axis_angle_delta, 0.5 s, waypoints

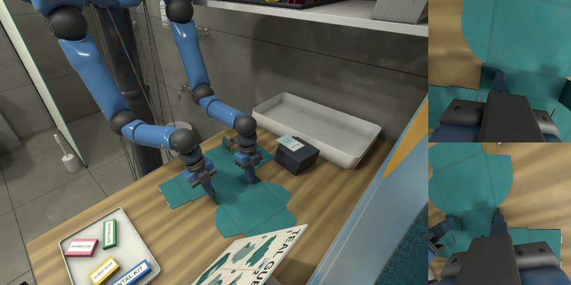R 617 -57 60, 28 20 -94, -11 -97 -24, 0. L 639 125 24, 24 -2 -97, -11 -99 0, 0. Base. Camera 1010 -358 668, -61 50 -62, 63 77 0

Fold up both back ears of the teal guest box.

right position: 0.7 4.9 -3.5; rotation: -0.99 0.12 -0.01 14.0; gripper: 0.0
left position: 0.1 0.1 -0.4; rotation: -0.90 0.30 0.31 0.2; gripper: 0.0
base: 0.0 0.0 0.0
